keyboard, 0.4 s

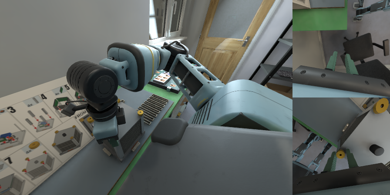R -103 302 171, 0 100 0, -26 0 97, 30. L -395 193 -276, 0 100 0, 65 0 -76, 26. Base. Head -55 38. Camera 1276, 0 62 79, 100 0 0

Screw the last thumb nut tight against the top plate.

R> q14 x30
